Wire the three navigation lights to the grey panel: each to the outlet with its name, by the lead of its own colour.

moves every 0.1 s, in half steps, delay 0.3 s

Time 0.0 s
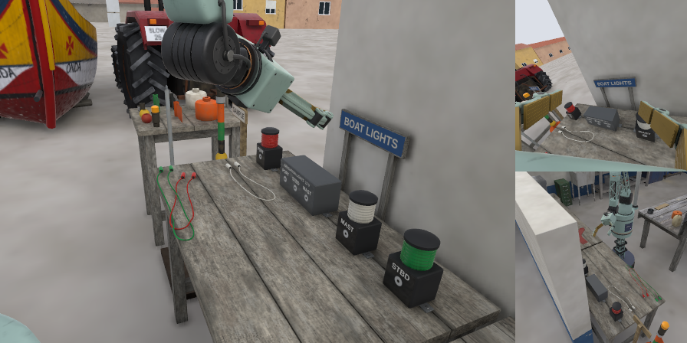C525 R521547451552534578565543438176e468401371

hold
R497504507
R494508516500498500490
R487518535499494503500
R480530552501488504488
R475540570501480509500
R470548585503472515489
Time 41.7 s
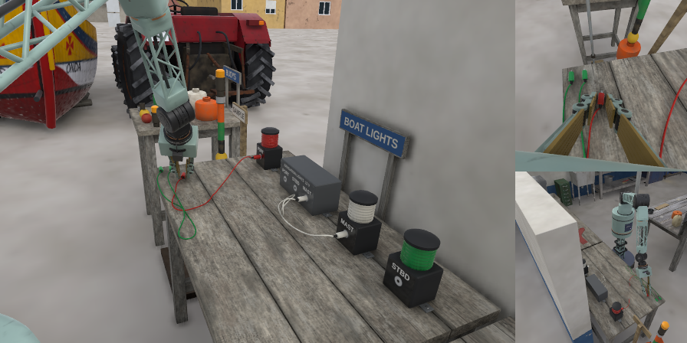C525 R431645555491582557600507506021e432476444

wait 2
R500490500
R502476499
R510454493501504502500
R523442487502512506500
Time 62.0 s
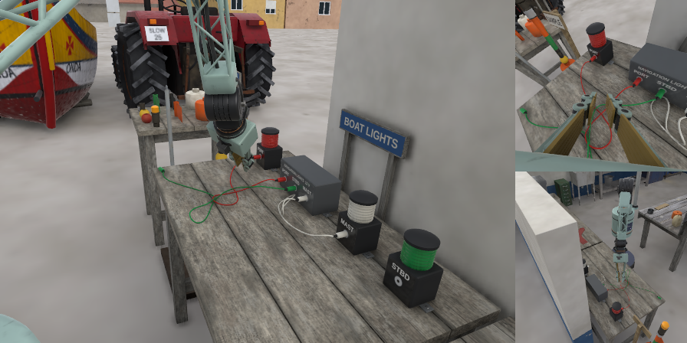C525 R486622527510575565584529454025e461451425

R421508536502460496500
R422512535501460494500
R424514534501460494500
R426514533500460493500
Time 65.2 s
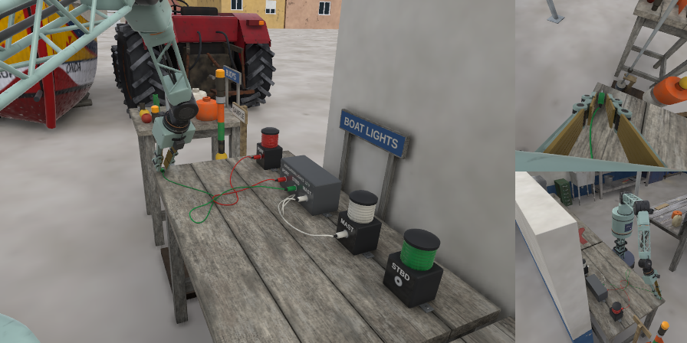C525 R409644567464582544578501563025e432489448

hold
hold
R500500500500500500474
R500500500
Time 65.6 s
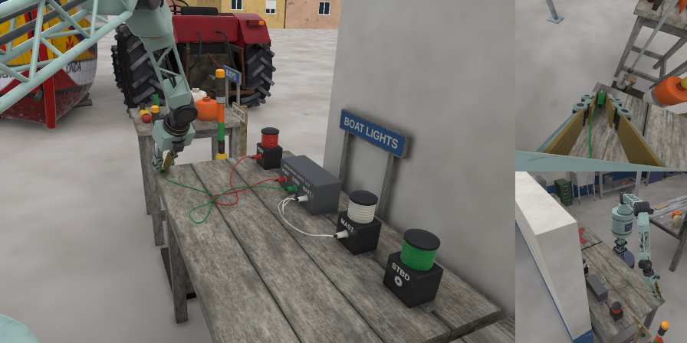C525 R409645568464582545578500563025e432491449

hold
hold
hold
hold
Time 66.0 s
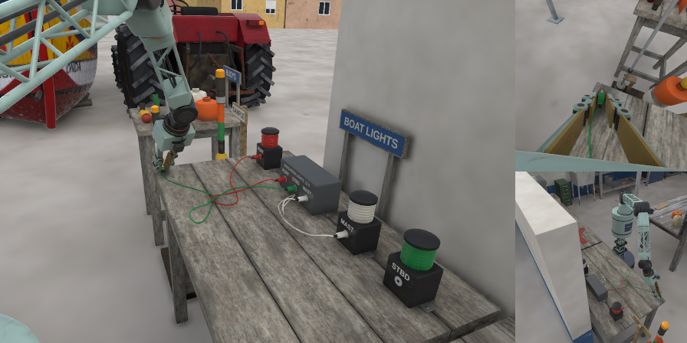C525 R409645568464582545578500563019e432491449

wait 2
R500488500
R504472495
R517456479498502501500
R534450458497506502500
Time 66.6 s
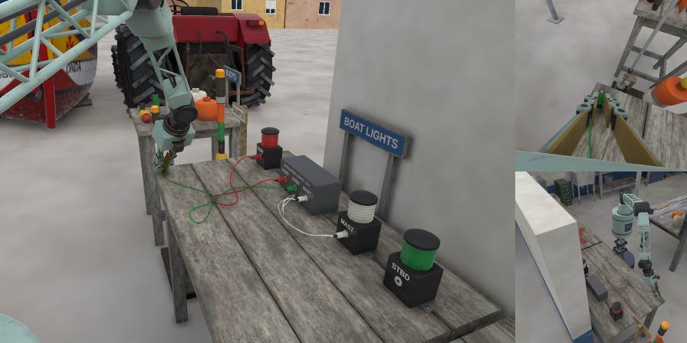C525 R409645568464582545578500563014e432490449

R554456433492510506500
R565466418489512509500
R571478409487516513500
R573484408487518516500
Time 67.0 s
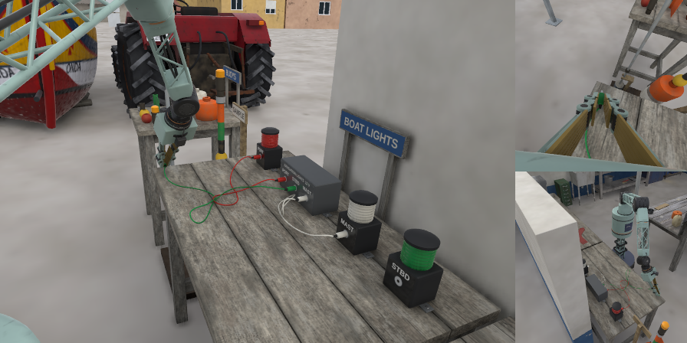C525 R413636562465581546580501560014e433482446

R575486407488520518500
R575488407488522518500
R573490408489524517500
R572492406489524517500
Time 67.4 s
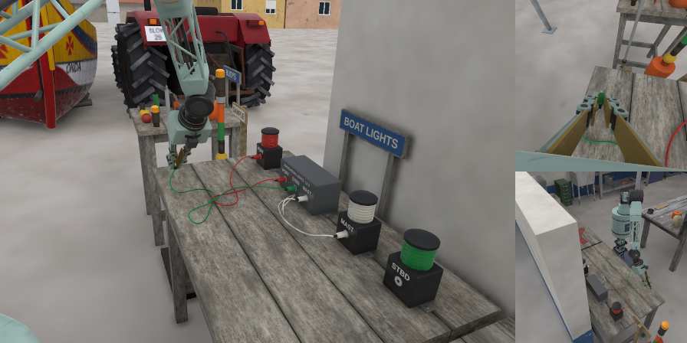C525 R430631541463581546588514546014e448466437

R573494408490526514500
R575496407490526514500
R574496405492526513500
R575496407493528512500
